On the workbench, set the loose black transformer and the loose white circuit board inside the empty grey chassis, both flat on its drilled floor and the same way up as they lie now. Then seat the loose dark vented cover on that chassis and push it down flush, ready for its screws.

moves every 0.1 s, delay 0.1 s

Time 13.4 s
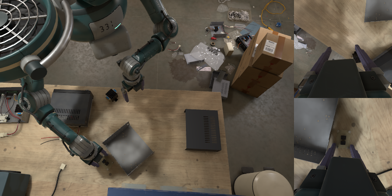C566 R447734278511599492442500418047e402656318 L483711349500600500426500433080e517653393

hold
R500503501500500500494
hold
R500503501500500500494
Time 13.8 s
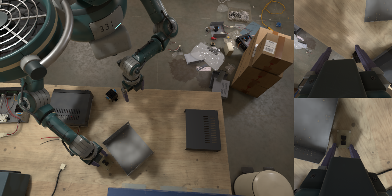C566 R447734278511599492442500418043e402656318 L483711349500600500426500433080e517653393

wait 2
R500488501 L500500500500500500490
R501473501
R503457502
R504452504500499499500
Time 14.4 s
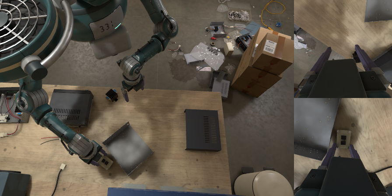C566 R447729278511599492442500418043e399655318 L483711349500600500426500433080e517653393

R507461505495497496500
R509477505490494492500
R512488506487492489500 L500500501
R513490507486491489500
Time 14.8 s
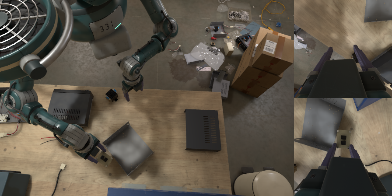C566 R450714280517597485445497416043e392651317 L483711349500600500426500433070e517653393

R514491508486492489500
R515491509486492488500
R515491509485492488500
R515491511485491488500 L501499498
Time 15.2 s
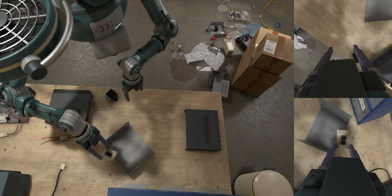C566 R456709283537587468455486412043e382651323 L483711349500600500426500433070e517653393

R515491511485491489500 L503493489499500504500
R515491510486491489500 L505485476497499508500
R516491510486492488500 L508477463496498511500
R515490511486492488500 L509472456495498514500
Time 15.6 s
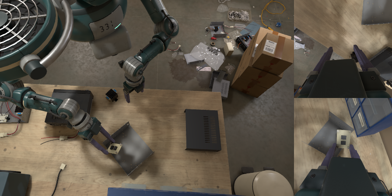C566 R461706287552574458463476411043e378652328 L484708344495600499426495433070e518651392

R515490511485492488500 L511469454494498516500
R514490511485492489500 L512469457493498517500
R514490511485492489500 L511470463492497518500
R514489511485492489500 L510472469492497518500
